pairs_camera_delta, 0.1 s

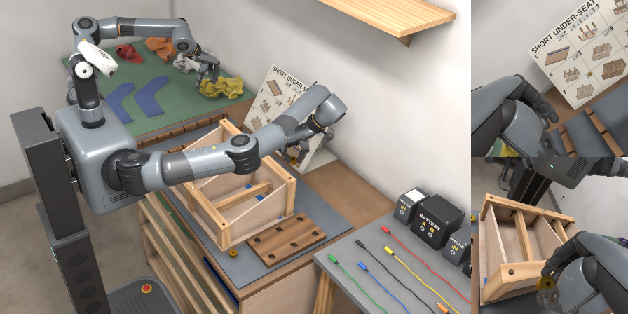R 191 4 1536, 0 78 63, -99 -10 12, 18, tips 16 28 123, 25 62 125, 6 62 124, -13 42 57. L -101 -309 1862, 0 78 62, -83 34 -43, 54, tips 17 13 122, 24 -58 126, 6 -57 124, -12 -33 68. Base. Camera 1196, 1 -78 -62

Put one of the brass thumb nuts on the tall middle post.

R: position x=-34 y=-26 z=+21 rotation rx=+0.1 ry=-14.8 rz=-11.4 grip=-14 thumb thumb_x=+5 thumb_y=+31 thumb_z=-13 index index_x=-1 index_y=-17 index_z=-6 middle middle_x=+0 middle_y=-15 middle_z=-7 ring ring_x=+0 ring_y=+0 ring_z=+0 | L: position x=+0 y=+0 z=+0 thumb thumb_x=+0 thumb_y=+0 thumb_z=+0 index index_x=+0 index_y=+0 index_z=+0 middle middle_x=+0 middle_y=+0 middle_z=+0 ring ring_x=+0 ring_y=-1 ring_z=+0 | base forward=+0 left=+0 turn_left=+0.0
